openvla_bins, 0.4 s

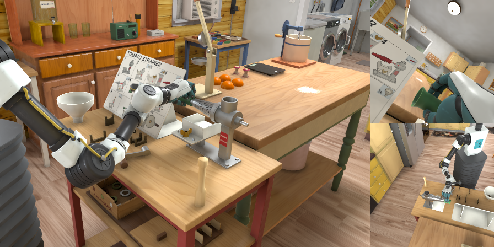R 6 -91 1221, 44 43 79, 56 -82 13, 28, tips 15 28 123, 23 71 125, 7 71 125, -10 43 56, -22 41 51. Base. Camera 620, 4 -90 -43

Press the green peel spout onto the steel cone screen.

136 132 120 128 129 128 35 128 128 128 128 128 128 128 128 128 128 128 128 128 128 128 128 128 128
